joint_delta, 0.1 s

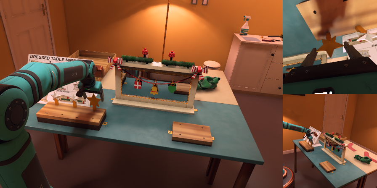R joints -4 -12 120 -1 49 3, 601 39 136, 38 2 -92, -4 100 0, 88. Base. Camera -316 -377 739, 85 14 -50, 19 -98 5

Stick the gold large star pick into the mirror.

R500498496499506501490 B500500500
